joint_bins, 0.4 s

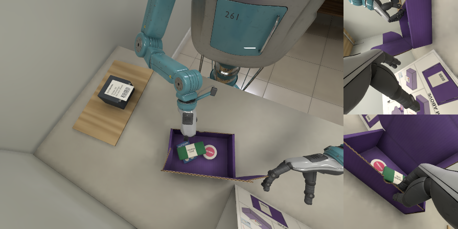R joints 39 22 -52 108 14 -81 42, 489 -69 59, 0 1 -100, 97 24 1, 0, tips 15 38 124, 21 49 125, 4 50 124. L joints 54 63 -67 99 -54 8 55, 587 244 147, 87 -6 -48, -1 99 -14, 96, tips 15 12 123, 21 -105 124, 4 -106 126. Torso joints 301. Base. Camera 641 -24 657, -31 -22 -93, -35 93 -10

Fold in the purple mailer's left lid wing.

128 128 128 128 128 129 128 0 128 128 128 128 128 128 128 128 128 132 127 123 128 126 126 131 255 128 128 128 128 128 128 128 128 128 128 128 128 128
